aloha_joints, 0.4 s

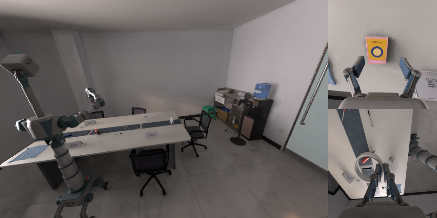R joints 111 35 -81 84 -74 112 -38, 502 -191 573, -1 0 -100, -100 0 1, 6. L joints 74 58 -118 88 81 -49 50, 424 398 53, -2 0 -100, 25 -97 0, 88. Torso joints 480. Base. Camera -1020 -1144 1026, 93 -3 -36, -5 -100 -6
[1.293, 1.007, -2.057, 1.527, 1.419, -0.856, 0.869, 0.91, 1.936, 0.617, -1.420, 1.458, -1.294, 1.951, -0.656, 0.06, 0.480, 0.000, 0.000, 0.000]

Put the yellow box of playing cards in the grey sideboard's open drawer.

[1.248, 0.983, -2.052, 1.477, 1.416, -0.815, 0.858, 0.91, 1.937, 0.617, -1.420, 1.457, -1.293, 1.952, -0.656, 0.00, 0.480, 0.000, 0.000, 0.000]
